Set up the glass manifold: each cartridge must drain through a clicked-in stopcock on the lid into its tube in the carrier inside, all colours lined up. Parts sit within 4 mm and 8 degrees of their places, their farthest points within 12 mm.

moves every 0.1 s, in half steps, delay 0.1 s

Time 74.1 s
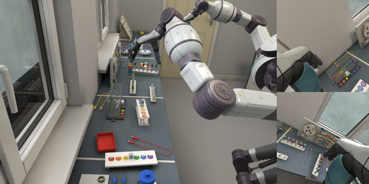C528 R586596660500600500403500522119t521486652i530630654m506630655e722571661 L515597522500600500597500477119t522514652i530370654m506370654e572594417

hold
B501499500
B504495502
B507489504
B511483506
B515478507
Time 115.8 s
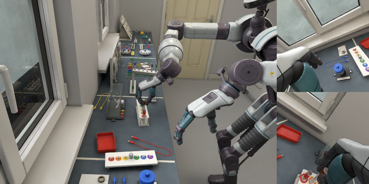C528 R517658515494600502400494506004t522545652i534568654m509569654e567579623 L556616397500600500594500533119t522514652i530370654m506370654e693552383

R500502500
R500514500
R500526500
R500536500e500516494
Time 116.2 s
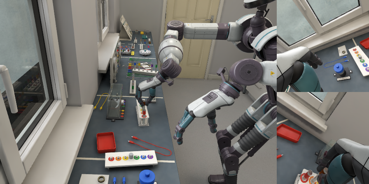C528 R517660515494600502400494506004t522545652i534568654m509569654e568579623 L556616397500600500594500533119t522514652i530370654m506370654e693552383

R500540500e502516496
R500534500e502516496
R500526500
R500520500
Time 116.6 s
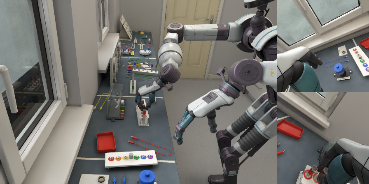C528 R517667515494600502400494506004t522545652i534568654m509569654e568583622 L556616397500600500594500533119t522514652i530370654m506370654e693552383

R500516500
hold
hold
hold
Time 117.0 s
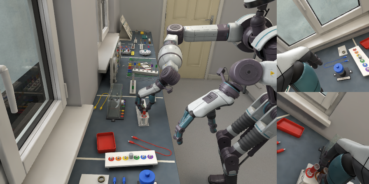C528 R517670515494600502400494506004t522545652i534568654m509569654e568585622 L556616397500600500594500533119t522514652i530370654m506370654e693552383

Rt501508498i499496499m500496498
Rt500503499i500499499m500498499
Rt500499500i500501500m500501500
hold
Ri500501500m500501500
Rt500499500i500501500m500501500
Rt500497500i500503500m500503500
Rt500492500i500510500m500509500
Ri499510500m500509500
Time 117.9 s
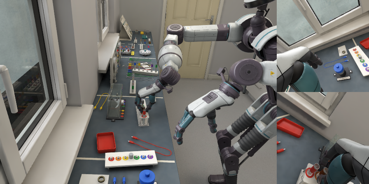C528 R517670515494600502400494507010t522542653i534571654m509572654e568585622 L556616397500600500594500533119t522514652i530370654m506370654e693552383

Rt500496500i499506500m500505500
R500498500t500500501i500501500
R500482500
R500462500t500498500i500502500m500502500
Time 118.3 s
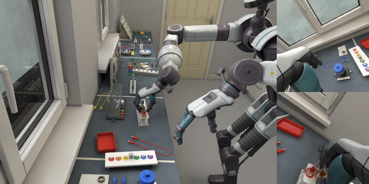C528 R517670515494600502400494506024t522535653i533580654m509580654e568585622 L556616397500600500594500533119t522514652i530370654m506370654e693552383

R500440500500496500500e498462510
R500430506500492500500e499450518
R499422528500486500500e506446548
R498428558500482498500e515450581
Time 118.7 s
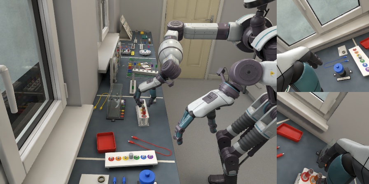C528 R517659515493600502400493504028t522534653i534582654m509582654e568578624 L556616397500600500594500533119t522514652i530370654m506370654e693552383

R494450598500478498500e529462617
R495484628500476496500e544480640
R494500642498476498500e556490648
R494502642498476498500e566492643
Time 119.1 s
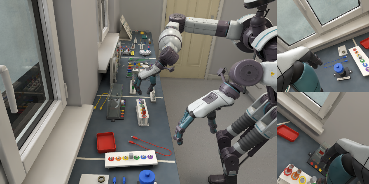C528 R517649533494600502401494488028t522533653i534582654m509582654e573570646 L556616397500600500594500533119t522514652i530370654m506370654e693552383

R496506640500476498500e571494633
R496504638500476498500e577492623
R496508638500476496500e583492617
R496506640500476496500e586490607
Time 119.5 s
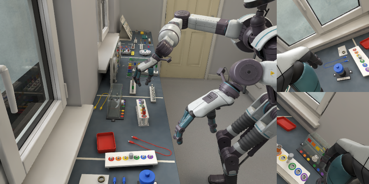C528 R515649563494600500404494471028t522533653i534582654m509582654e588568674 L556616397500600500594500533119t522514652i530370654m506370654e694552383

R494506640500476498500e584488591
R494508640498478498500e583486581
R496508638498478498500e579486569
R496506638500476498500
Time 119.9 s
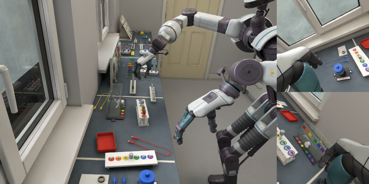C528 R515651592495600499411495455028t522533653i534582654m509582654e606566694 L556616397500600500594500533119t522514652i530370654m506370654e694552383

R496506638500476498500
R494506638500476498500
R493506636500476498500e560518540
R495506636500476498500e551526532
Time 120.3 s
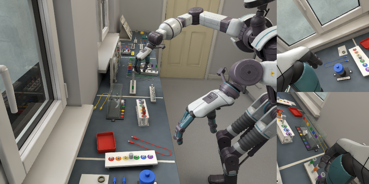C528 R514652621496600498420495440028t522533653i534582654m509582654e622567706 L556616397500600500594500533119t522514652i530370654m506370654e693552383

R495506636500474498500e545532526
R495506636500474498500e533534519
R495508636500476498500e520530511
R495508636500476500500e510526506
